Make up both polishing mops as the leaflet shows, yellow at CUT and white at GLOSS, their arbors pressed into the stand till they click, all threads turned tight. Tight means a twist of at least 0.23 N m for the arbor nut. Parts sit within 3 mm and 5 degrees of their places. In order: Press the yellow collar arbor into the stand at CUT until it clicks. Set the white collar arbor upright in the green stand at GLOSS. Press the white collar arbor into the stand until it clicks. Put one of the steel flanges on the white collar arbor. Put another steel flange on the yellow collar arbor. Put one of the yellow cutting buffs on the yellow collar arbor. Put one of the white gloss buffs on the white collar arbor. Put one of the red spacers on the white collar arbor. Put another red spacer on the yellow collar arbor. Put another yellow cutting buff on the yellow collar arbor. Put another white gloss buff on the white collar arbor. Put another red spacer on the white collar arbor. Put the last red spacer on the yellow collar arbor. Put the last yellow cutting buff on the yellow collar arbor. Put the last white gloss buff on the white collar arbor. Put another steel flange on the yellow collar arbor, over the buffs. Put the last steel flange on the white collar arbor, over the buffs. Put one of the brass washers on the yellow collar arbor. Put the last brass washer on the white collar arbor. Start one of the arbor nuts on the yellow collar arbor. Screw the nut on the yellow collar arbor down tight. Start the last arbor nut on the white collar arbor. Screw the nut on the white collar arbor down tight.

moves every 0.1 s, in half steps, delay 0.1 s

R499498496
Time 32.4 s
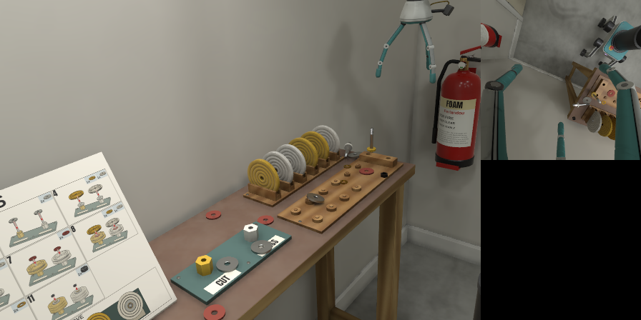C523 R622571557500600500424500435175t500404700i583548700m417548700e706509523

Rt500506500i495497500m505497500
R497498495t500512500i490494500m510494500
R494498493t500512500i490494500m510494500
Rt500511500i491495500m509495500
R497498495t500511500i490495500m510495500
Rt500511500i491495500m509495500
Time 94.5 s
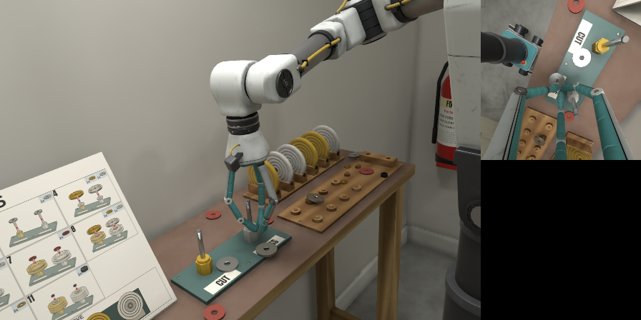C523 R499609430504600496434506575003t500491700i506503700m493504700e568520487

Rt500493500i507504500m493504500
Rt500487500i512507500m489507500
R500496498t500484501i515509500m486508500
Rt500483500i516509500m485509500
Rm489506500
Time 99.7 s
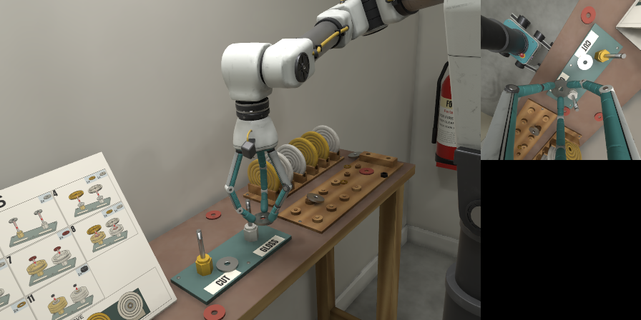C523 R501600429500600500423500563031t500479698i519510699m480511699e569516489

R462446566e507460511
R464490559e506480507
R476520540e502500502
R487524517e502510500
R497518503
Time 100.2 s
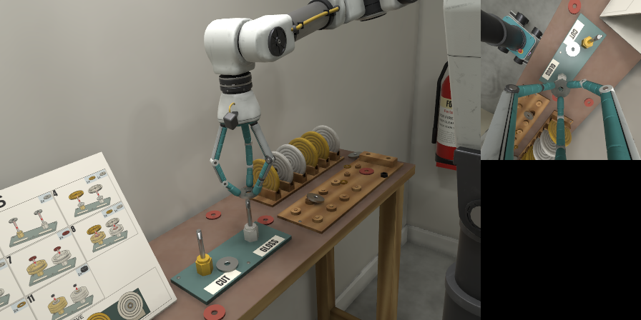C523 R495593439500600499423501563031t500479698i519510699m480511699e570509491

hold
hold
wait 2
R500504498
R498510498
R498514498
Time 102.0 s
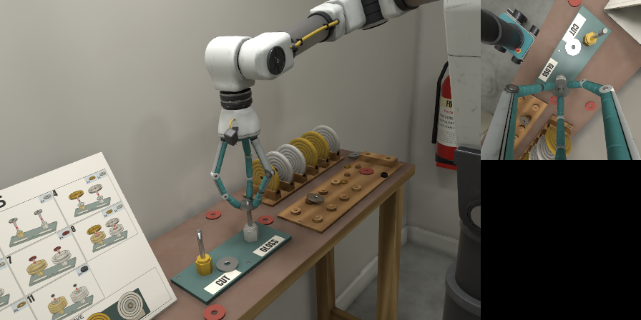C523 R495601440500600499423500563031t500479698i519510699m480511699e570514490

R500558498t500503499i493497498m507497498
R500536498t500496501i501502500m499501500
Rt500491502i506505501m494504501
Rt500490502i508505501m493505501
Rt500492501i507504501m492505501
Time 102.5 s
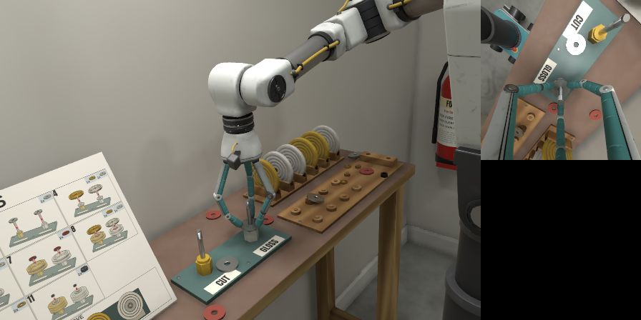C523 R495612440500600499423500563034t500476699i520512699m480511699e570520488

Rt500498500m497502500
hold
R501498496m501499500
hold
Ri499500500
hold
R501500496
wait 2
R500480498
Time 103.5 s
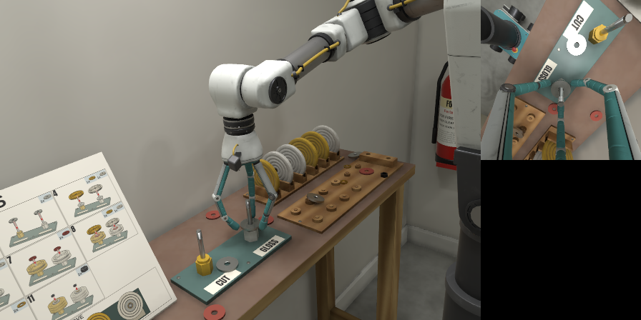C523 R495612440500600499423500563048t500469700i526515700m474515700e570521488

R500460498e500472508
R500434498
R499418496t500498500i502501500m498501500
R498400492500494500500
R493394485500486500500
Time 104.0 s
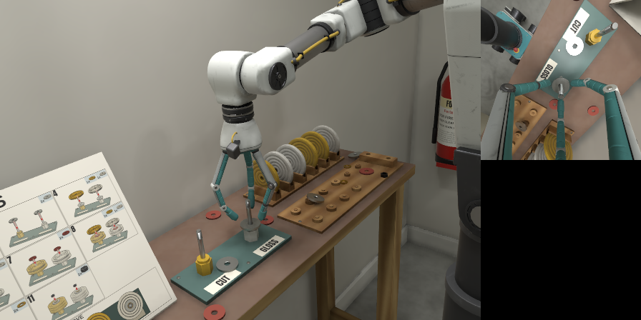C523 R495603440500600499423500563050t500468700i527516700m473515700e570514490

R475414452500458500500
R457452418502430500500
R443510394502414498500e410496438
R443564392502414498500e412522430
R451608411500426500500
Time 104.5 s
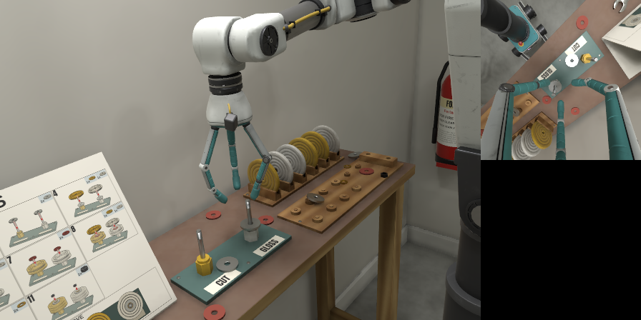C523 R490591430500600500407500537052t500467700i528516700m472516700e562508485

R465628434500442502500
R481614461500462502500
R491584479
R498546490
R499522496
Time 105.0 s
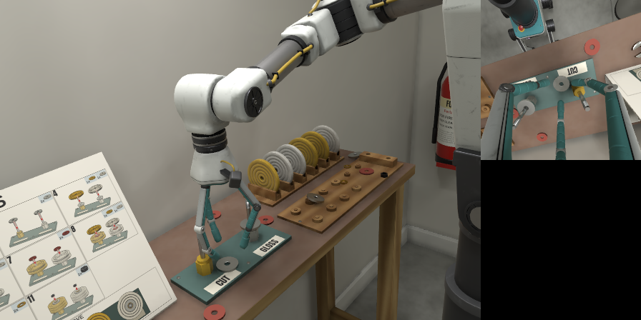C523 R483612418501600500400501500052t500467700i528516700m472516700e552519474

hold
hold
hold
R500508498
R500518500
R500524500
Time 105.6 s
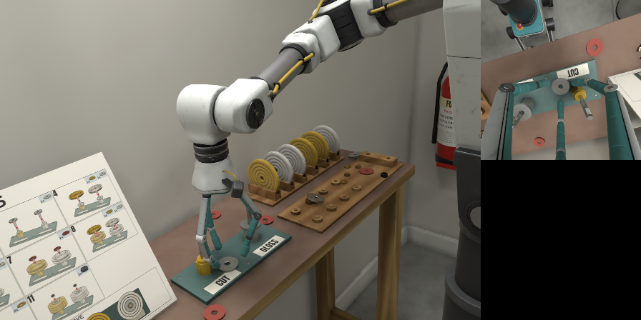C523 R482615417500600500400500499052t500467700i528516700m472516700e552520474

R500522498
R500518498
R500512498t500504500i497498500m503499500
R500508498t500506500i495497500m505498500
Rt500506500
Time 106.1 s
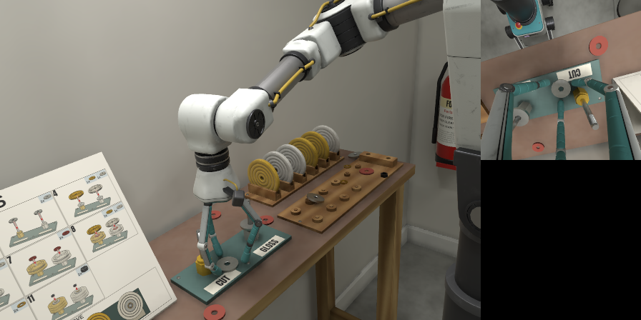C523 R482620418500600500400500499051t500468700i527516700m472516700e552523473

Rt500506500i495497500m504497500
R499500496t500506500i495497500m504497500
Rt500501500m504497500
Rt500504498i495497498m505497498
Rt500508497i491494497m510495497
Ri491495497m509495497
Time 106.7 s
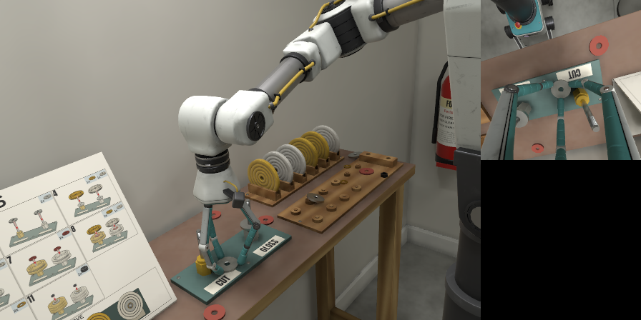C523 R482620418500600500400500499038t500475699i522513700m478513699e552523473

hold
Rt500505499i492496498m507496498
Rt500505499i492496498m508495498
Rt500507499i491495498m509494498
Ri490494497m510494497
hold
R502500498
R502492498
R502478498
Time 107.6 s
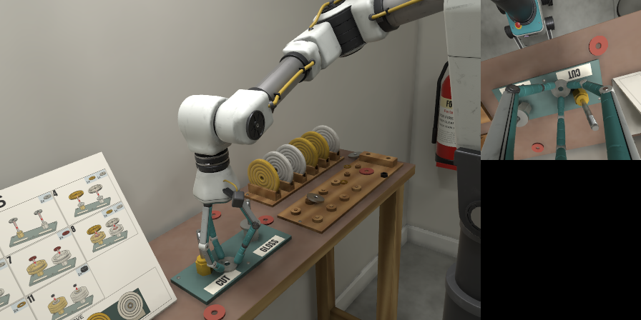C523 R482620418500600500400500499029t500480698i518511699m481511699e552523473

R500460498
R500432498e499456515
R500406498
R497384497
R495374495
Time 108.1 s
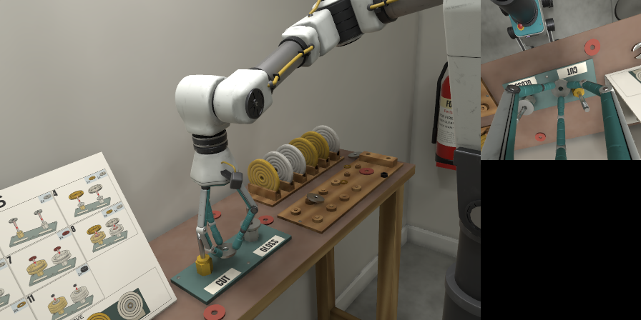C523 R482607418499600500400499499029t500480699i518510699m481511699e552515475

R482376492
R462386486
R447426481
R442484480
R455530483e469512464
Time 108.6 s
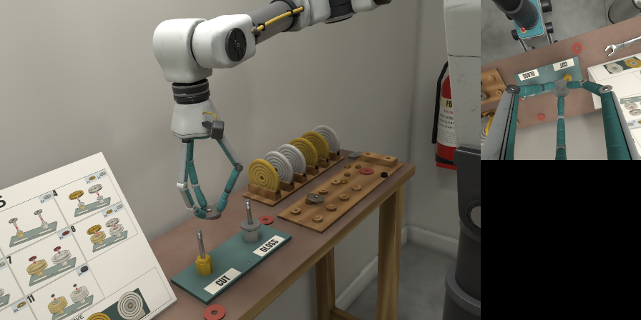C523 R476588416500600500400500499029t500480699i518510699m481511699e548506474

R473544488
R488534494
R497518497
hold
hold
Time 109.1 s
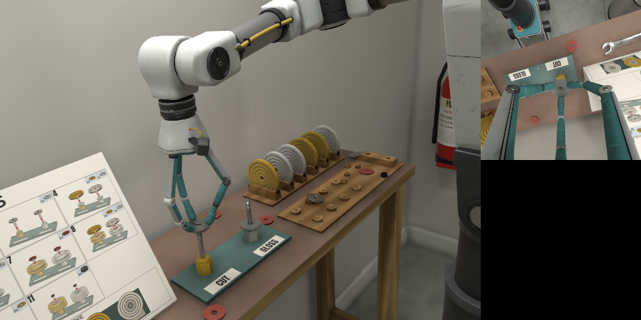C523 R472594415500600500400500499029t500480699i518510699m481511699e544509469

hold
hold
R498502500
R496504501
R496508501
R498508500
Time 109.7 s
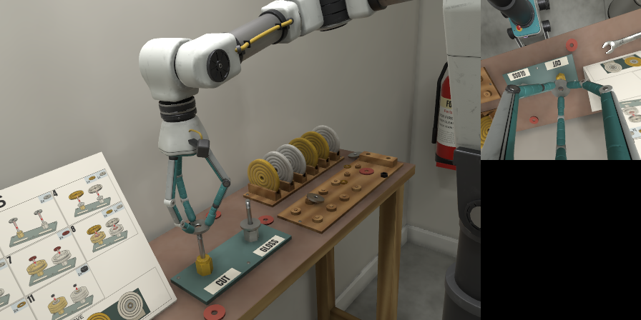C523 R471595415500600500400500499029t500480699i518510699m481511699e545509469

R500508498
R502508498
R502508498
R502510498
hold
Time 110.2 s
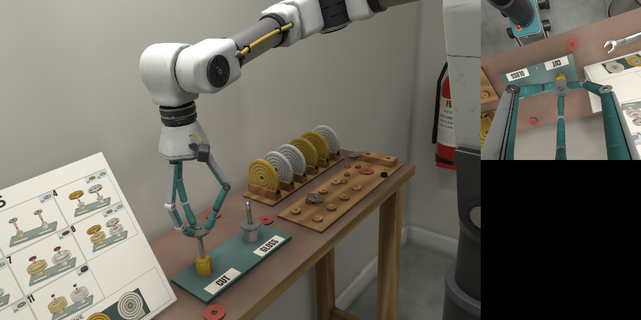C523 R471597415500600500400500499029t500480699i518510699m481511699e545510469

hold
hold
hold
R500524498
R500548498
R499572496
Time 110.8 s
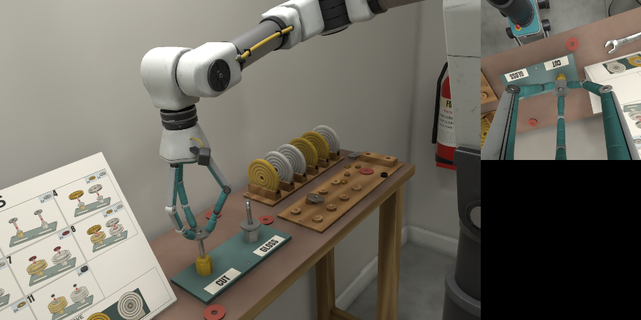C523 R471600415500600500400500499029t500480699i519510699m481511699e545511469

R500576498i490495497m509494497
R500558498t500503499i494497498m505497498
R500536498t500496500i502502500m498501500
Rt500490501i507505501m493504501
Rt500490501i508506501m491505501
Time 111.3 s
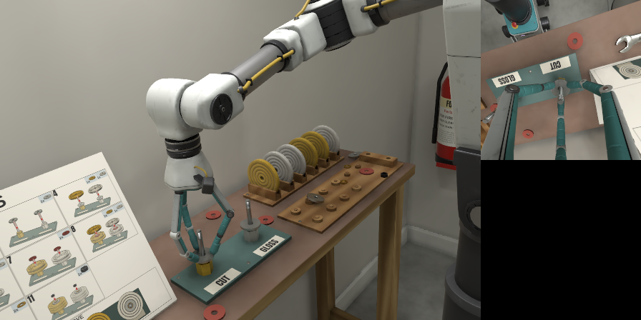C523 R471612415500600500400500499035t500476699i520512699m480512699e545519467

R501500496i506504501m494503501
Ri502501500
hold
hold
R500480498
R500462498e497474507
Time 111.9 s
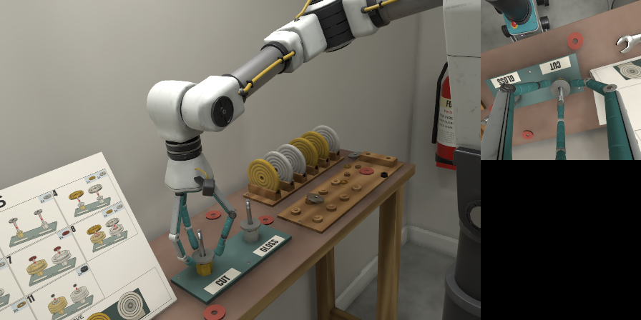C523 R471612415500600500400500499048t500469700i526515699m474515699e545519467

R500438498
R500422500500498500500t500503500i498499500m502499500
R495410507503494503500t500508500i496497500m507496500
R493406522508488506500t500505500m504498500
R511416557518476514500t500505500i496498500m504498500
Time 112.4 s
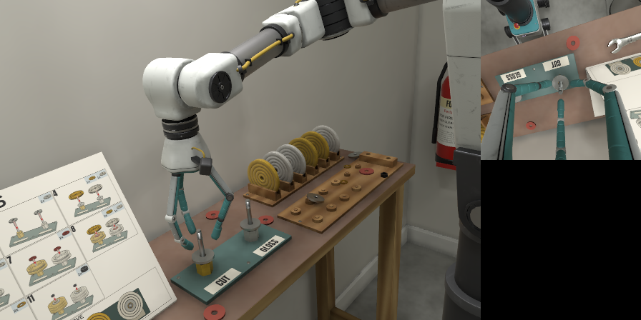C523 R471599416499600500400499498039t500475700i523513699m478513699e545510470

R535434591527464521500t500504500i496498500m504498500e559440571
R565456615534456525500i496498500e591444594
R583474623536454525500t500503499i496498499m504497499e608450599
R597488622538454522500t500508498i491494497m509495497
R603496618539456520500t500499500i499500500m500500501
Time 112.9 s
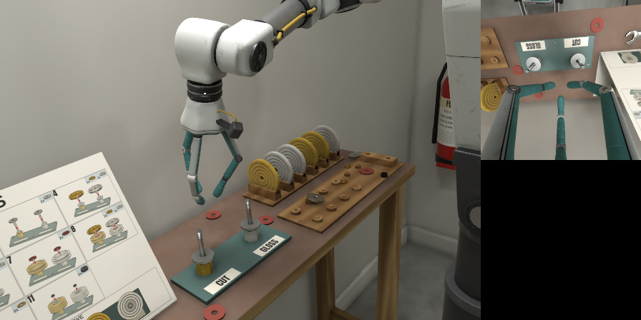C523 R478588436482597517405487472027t500481699i517510699m483510699e561500486

R608504615541458517500t500497501i502501501m497502501
R610510613541460517500
R611518610542462515500i502501501e636500557
R612524606544464513500e642512550
R611536600546466512500e654552539
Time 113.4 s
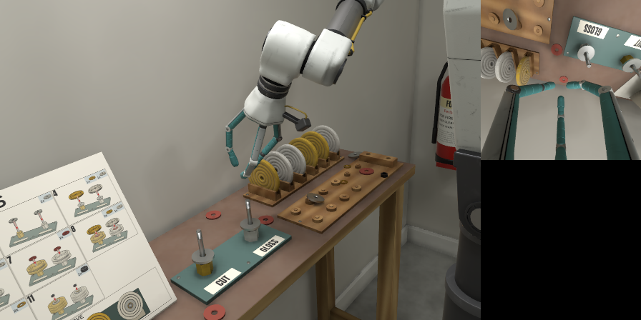C523 R496589459464587533418487445028t500479699i517510699m482511699e583498498

R606546589543468511500e668590526
R575548567534476507500e640600511
R538538543e596584499
R509524521511494502500
hold
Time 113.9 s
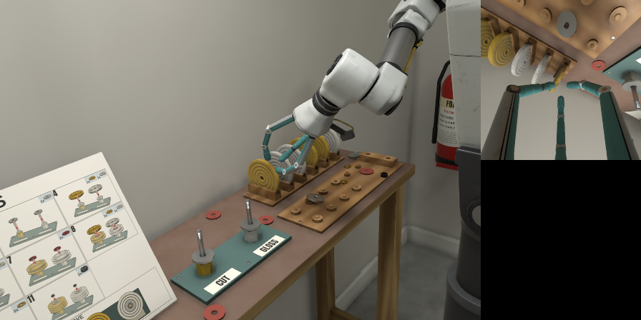C523 R514597478451574546431499428029t500479699i518510700m482511699e611514502

hold
hold
hold
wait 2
R500498498
R498498498
